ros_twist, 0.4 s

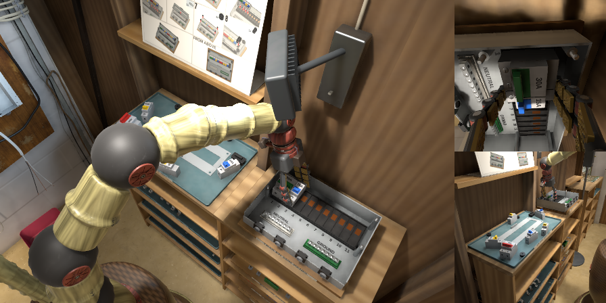R 597 -273 70, -3 -35 -94, 100 -9 0, 75. Base. Camera 65 -386 919, 51 35 -79, 55 -84 -1

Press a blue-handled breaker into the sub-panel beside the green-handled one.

twist: {linear: {x: -0.002, y: -0.001, z: 0.001}, angular: {x: 0.00, y: -0.02, z: 0.00}}
gripper: {position: 0.085}
cmd_vel: {linear: {x: 0.000, y: 0.000}, angular: {z: 0.000}}
